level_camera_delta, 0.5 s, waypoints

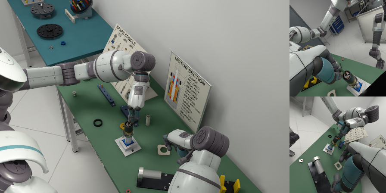R 178 924 612, 0 100 0, -50 -1 87, 27, tips 24 25 133, 25 91 135, 9 54 93. L 12 937 809, -2 99 -10, 3 10 99, 0, tips 21 -49 153, 25 -67 155, 9 -55 79. Base. Camera 1143, 5 70 71, 100 -7 0

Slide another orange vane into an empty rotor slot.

R500500500500500500501t500500500i500500500m500500500 L493507500500499497500t501493497i502509497m500499499 B500500500
